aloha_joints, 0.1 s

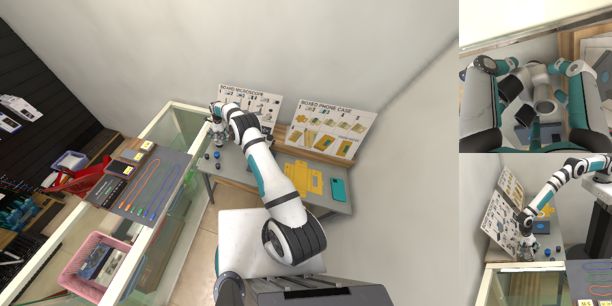R joints -18 72 49 0 58 106, 741 219 95, 0 0 -100, 3 -100 0, 93, tips 0 -58 147, 44 -14 146, 27 37 146, -35 48 146, -44 -14 147. Torso joints 842. Base. Camera 16 185 927, 57 -3 -82, -5 -100 0
[-0.309, 1.263, 0.864, 0.003, 1.012, 1.848, 0.59, 0.000, -0.058, 0.147, 0.044, -0.014, 0.146, 0.027, 0.037, 0.146, -0.035, 0.048, 0.146, -0.044, -0.014, 0.147, 0.842, 0.000, 0.000, 0.000]

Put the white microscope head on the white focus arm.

[-0.309, 1.263, 0.864, 0.003, 1.011, 1.849, 0.56, 0.000, -0.058, 0.147, 0.040, -0.013, 0.146, 0.024, 0.033, 0.146, -0.034, 0.048, 0.146, -0.039, -0.013, 0.147, 0.842, 0.000, 0.000, 0.000]
